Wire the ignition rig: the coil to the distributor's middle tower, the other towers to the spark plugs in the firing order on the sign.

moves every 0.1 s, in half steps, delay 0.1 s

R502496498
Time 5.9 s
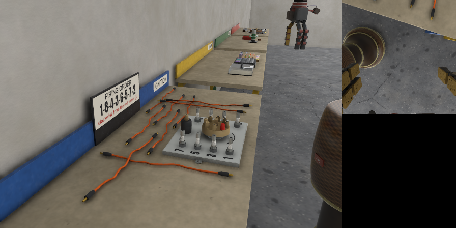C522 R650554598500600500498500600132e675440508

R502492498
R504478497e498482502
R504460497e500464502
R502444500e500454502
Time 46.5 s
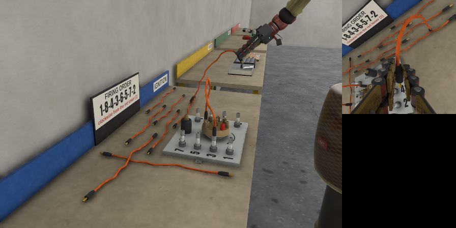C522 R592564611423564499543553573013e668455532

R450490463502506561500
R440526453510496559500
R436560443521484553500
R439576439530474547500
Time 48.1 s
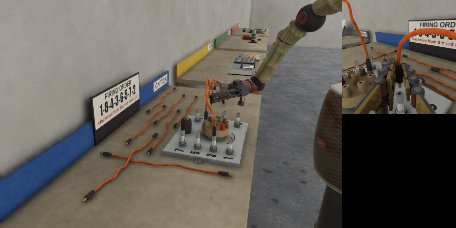C522 R556610573415512449449501586013e644518552

R502498500502500500500
hold
hold
R503502495498500500500
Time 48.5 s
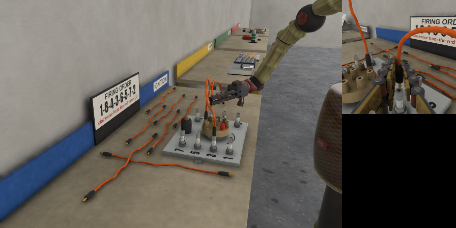C522 R556611573415514449448499586013e644518552

R505508495
R503510495
R502510498
R502510498
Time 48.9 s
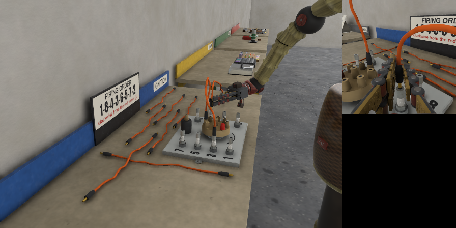C522 R556613573415513449448500586013e644520552

R504510497
Re501524494
hold
hold
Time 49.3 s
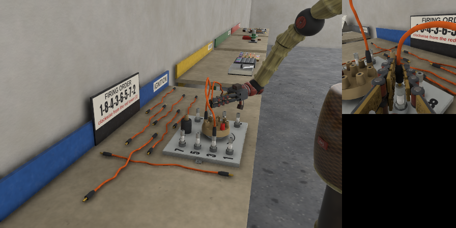C522 R556615573415512449448500586013e644523552

hold
R501514496
R499522496
R499522496503500495500
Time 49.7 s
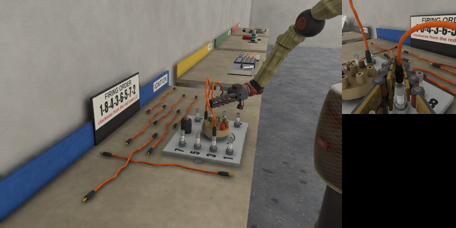C522 R556615573415512449448500586013e644523553

R499516496
R499518496503502495500
R499520496
hold
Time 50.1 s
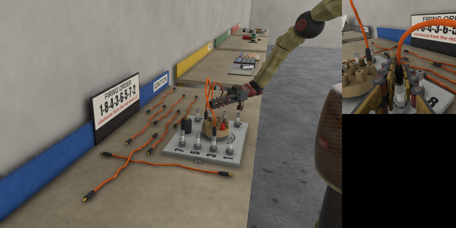C522 R556616573415512448448500585013e643525553

R499522496
hold
R499524494
R499524494
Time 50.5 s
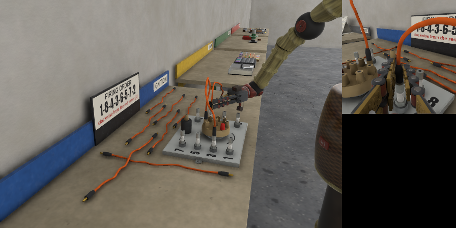C522 R556616573415511448448500585013e643526553

R499526494
R499526494
R499526494
R499526494
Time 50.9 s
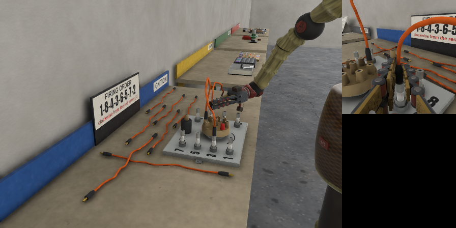C522 R556617573415511448448500585013e643527553

R499522496
R499510496503502495500
R501498496
R502494498
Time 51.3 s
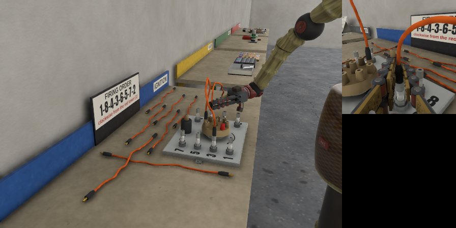C522 R556617573415511448448500585013e643527553

hold
R504494497
hold
hold
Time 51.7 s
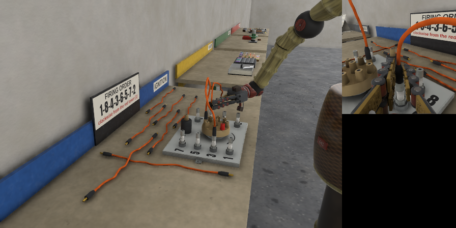C522 R556617573415513449448501586013e644524553

R502508498502500500500
R499520496502498498500
R499524496503490495500
R497524496503486493500
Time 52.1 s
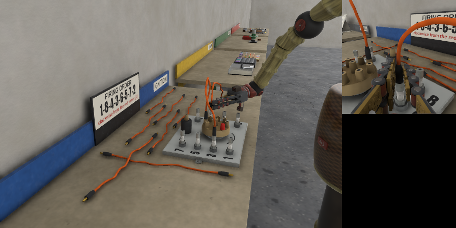C522 R556617573416512448447500585013e643527554

R497524496502498491500
R501524494505514493500
R500522492505524495500e516486470
R503522493503524495500
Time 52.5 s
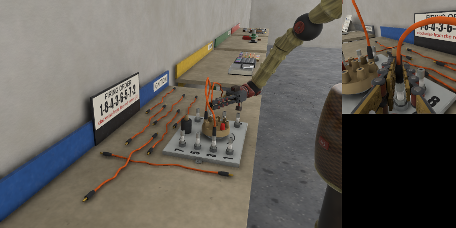C522 R556617573417513446446500584013e643527554

R501522496502506498500
R502522498500488498500
R500522498502480498500
R500522498503484495500
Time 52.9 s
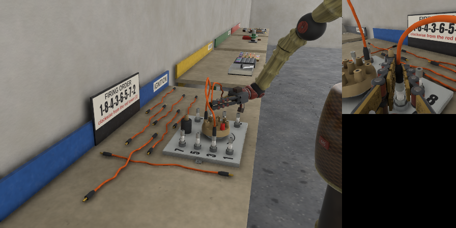C522 R556618573414511450449500586013e644528552

R499520496507498493500
R501518494506512491500
R503504493505512493500
R503492495
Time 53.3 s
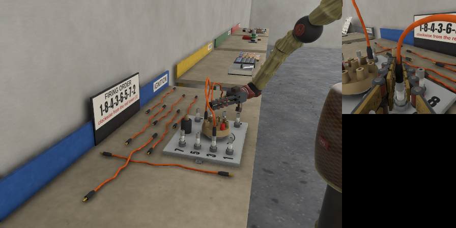C522 R556618573416511446446501584013e643529553

R504490497
hold
R504490497
hold
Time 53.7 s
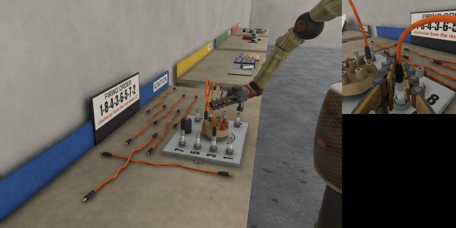C522 R556618573415513448448501585013e644525552

R504490497500500502514
hold
hold
hold
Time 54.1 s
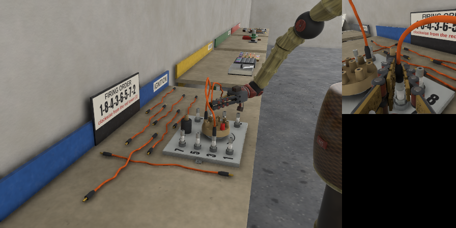C522 R556617573415513449448501586015e644525552

hold
hold
hold
hold
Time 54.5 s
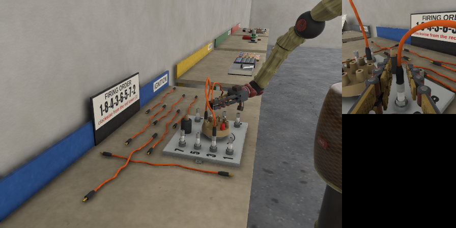C522 R556617573415513449448500585027e644525552

hold
hold
hold
R520486508
R539474523
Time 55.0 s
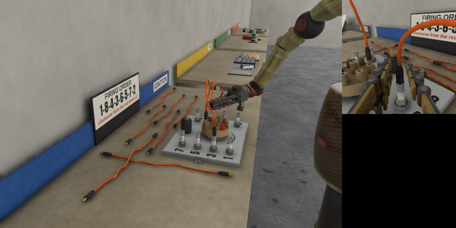C522 R556617573415513449448501585027e644525552

R565464538504500497500
R581462547506498491500
R595470558516496478500
R603482567526492464500
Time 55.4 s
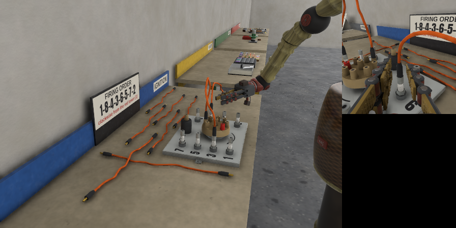C522 R568611580416516449448500586027e651519554

R606490571534490455500
R606494573537488452500
R603496575537488450500
R598496580537486450500
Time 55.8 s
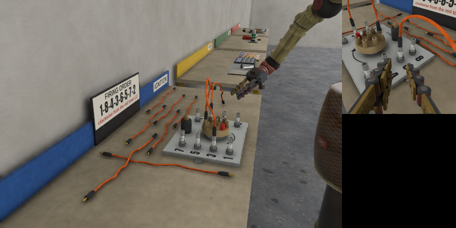C522 R592609596431554452443498582027e662500554

R584494593539480451500
R568492605540476455500
R542492616539468462500
R521492624536462466500
